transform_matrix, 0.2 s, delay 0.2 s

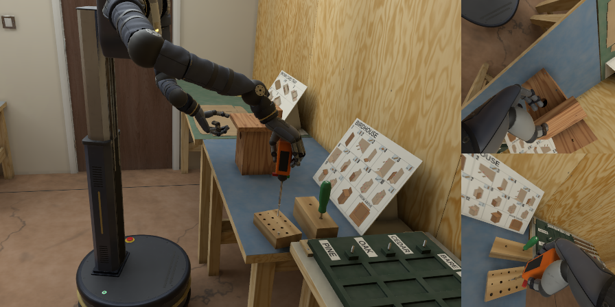R 597 -435 256, 0 0 -100, 99 -16 0, 36, tips 15 22 124, 21 72 125, 5 73 125, -13 72 121, -28 88 110. L 396 17 209, 97 25 0, 0 -1 100, 34, tips 15 -22 124, 24 -71 125, 6 -71 125, -10 -40 66, -22 -39 59. Base. Camera 468 -1525 723, -3 92 -39, 100 5 6
right matrix: 0.157 0.988 0.005 0.597 0.988 -0.157 0.001 -0.435 0.002 0.004 -1.000 0.256; gripper: 0.036; thumb: 0.015 0.022 0.124; index: 0.021 0.072 0.125; middle: 0.005 0.073 0.125; ring: -0.013 0.072 0.121; little: -0.028 0.088 0.110
left matrix: -0.249 -0.002 0.968 0.396 0.968 -0.009 0.249 0.017 0.008 1.000 0.004 0.209; gripper: 0.034; thumb: 0.015 -0.022 0.124; index: 0.024 -0.071 0.125; middle: 0.006 -0.071 0.125; ring: -0.010 -0.040 0.066; little: -0.022 -0.039 0.059
base: 0.000 0.000 0.000

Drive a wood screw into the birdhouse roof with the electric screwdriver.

right matrix: 0.157 0.988 0.003 0.598 0.988 -0.157 0.002 -0.435 0.003 0.003 -1.000 0.264; gripper: 0.021; thumb: 0.017 0.057 0.112; index: 0.020 0.051 0.119; middle: 0.004 0.061 0.121; ring: -0.012 0.066 0.120; little: -0.028 0.089 0.110
left index: 0.025 -0.071 0.125; little: -0.021 -0.039 0.059
